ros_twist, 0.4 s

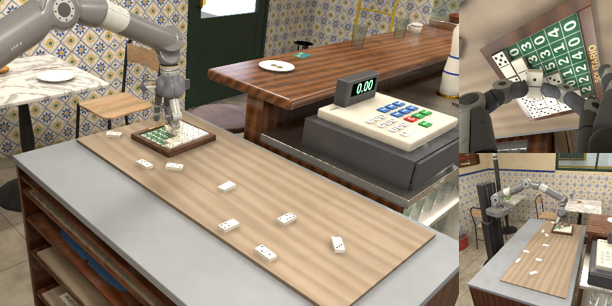R 756 188 79, 2 -10 -99, 20 98 -10, 17, tips 0 -23 158, 30 105 171, 0 18 160, -30 104 171. Base. Camera 80 -1200 738, 49 75 -44, 85 -52 7

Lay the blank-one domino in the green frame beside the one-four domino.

twist: {linear: {x: 0.033, y: 0.147, z: -0.014}, angular: {x: -0.05, y: 0.10, z: 1.07}}
gripper: {position: 0.002}
thumb: {thumb_x: 0.000, thumb_y: 0.000, thumb_z: 0.000}
index: {index_x: 0.000, index_y: 0.000, index_z: 0.000}
middle: {middle_x: 0.000, middle_y: 0.000, middle_z: 0.000}
ring: {ring_x: 0.000, ring_y: 0.000, ring_z: 0.000}
cmd_vel: {linear: {x: 0.000, y: 0.000}, angular: {z: 0.000}}
